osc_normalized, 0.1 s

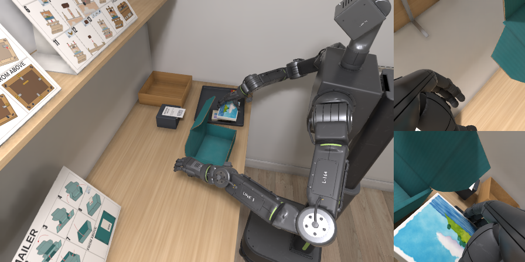R 476 -145 919, 4 0 -100, 98 18 4, 81, tips 12 -16 101, 18 93 101, 4 92 104, -10 92 101, -24 87 86. L 492 352 981, 52 -9 -85, -84 14 -53, 36, tips 13 -15 104, 18 -64 106, 4 -63 105, -11 -64 102, -23 -66 92. Base. Camera 212 898 1763, 28 -67 -69, -92 -40 1

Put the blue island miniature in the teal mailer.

[-0.017, 0.145, -0.001, 0.012, 0.000, -0.021, -1.00, 0.000, 0.000, 0.000, 0.000, 0.000, 0.000, 0.000, 0.000, 0.000, 0.000, 0.000, 0.000, 0.000, 0.000, 0.000, 0.000, 0.000, 0.000, 0.000, 0.000, 0.000, 0.10, 0.000, 0.000, 0.000, 0.000, 0.000, 0.000, 0.000, 0.000, 0.000, 0.000, 0.000, 0.000, 0.000, 0.000, 0.000, 0.000, 0.000, 0.000]
